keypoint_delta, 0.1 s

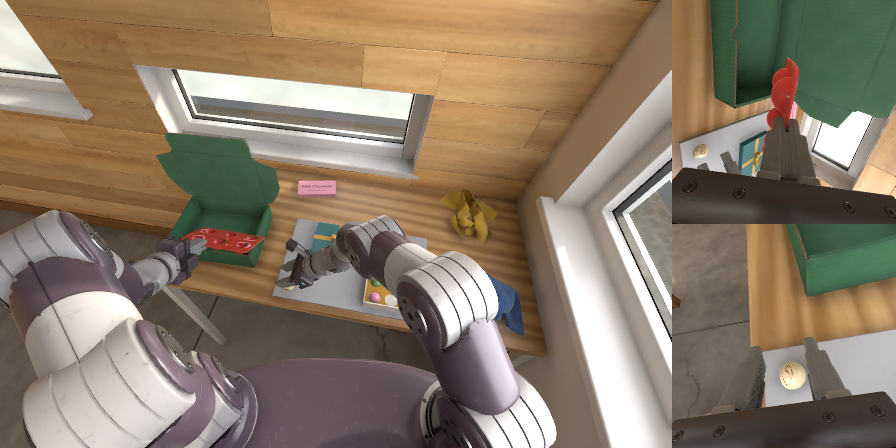R -155 822 431, -72 68 13, 19 1 98, 43. L -343 647 426, 16 57 81, 11 -82 56, 2. Base. Camera 898, 0 80 61, 100 0 0

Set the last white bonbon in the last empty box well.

R501501500500499500500499500 L501500500499503497500496502 B500500500
